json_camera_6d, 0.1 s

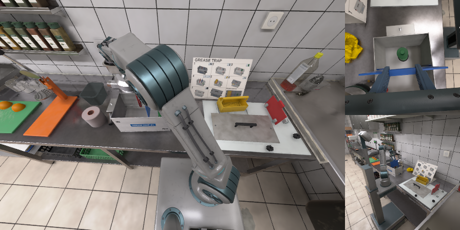R -138 -133 612, 44 52 74, 2 81 -59, 50. Base. Head 3 54. Camera 706, 0 -58 -81
{"arm": {"position": [-0.138, -0.133, 0.612], "rotation": [0.900, -0.272, -0.342, 0.022, 0.811, -0.585], "gripper": 0.050}, "base": [0.000, 0.000, 0.000], "head": [0.051, 0.948]}

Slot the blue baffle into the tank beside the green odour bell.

{"arm": {"position": [-0.138, -0.129, 0.617], "rotation": [0.900, -0.274, -0.339, 0.026, 0.810, -0.586], "gripper": 0.040}, "base": [0.000, 0.000, 0.000], "head": [0.051, 0.948]}
